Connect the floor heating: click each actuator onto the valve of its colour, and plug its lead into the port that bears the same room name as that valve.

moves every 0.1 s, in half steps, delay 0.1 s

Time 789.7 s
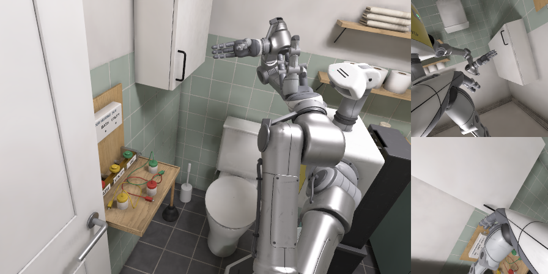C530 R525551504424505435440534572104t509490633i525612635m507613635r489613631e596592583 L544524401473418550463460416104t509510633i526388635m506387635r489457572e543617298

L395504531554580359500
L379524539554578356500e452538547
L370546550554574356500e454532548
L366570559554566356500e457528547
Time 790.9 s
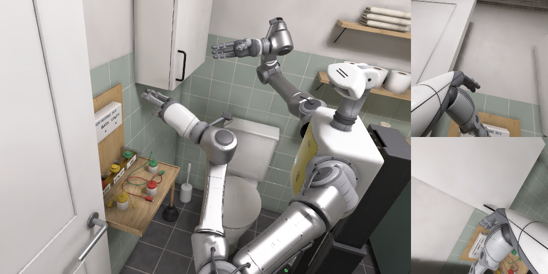C530 R525551505425505435440534572104t509490633i525612635m507613635r489613631e596592583 L474589434447532579575561525104t509510633i526388635m506387635r489457572e521631323

L481660508510468426500e477494528
L493642497505468440500e482494526
L502620488502468453500e484494523
L508600483499470463500e485492519
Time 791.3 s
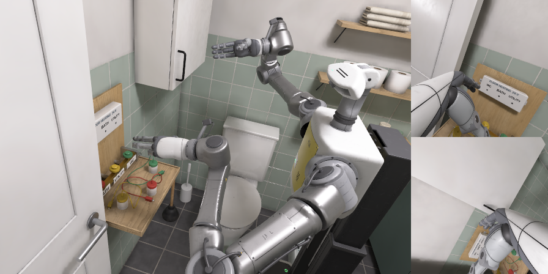C530 R525551505425505435440534572104t509490633i525612635m507613635r489613631e596591583 L470625435451552570586513550104t509510633i526388635m506387635r489457572e516631329

L508578483497476472500e488494518
L508558486496482479500e492498514
L507536488497486485500e493498512
L506518492e495498509
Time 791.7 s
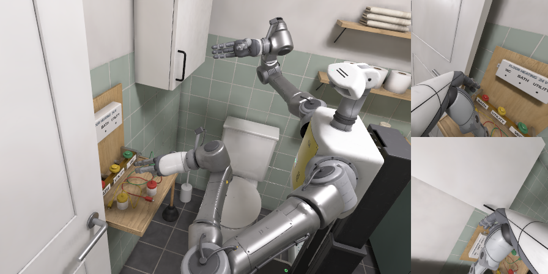C530 R525551505425505435440534572104t509490633i525612635m507613635r489613631e596592583 L471638432451560563579501561104t509510633i526388635m506387635r489457572e515630331

hold
hold
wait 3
L503496497
hold
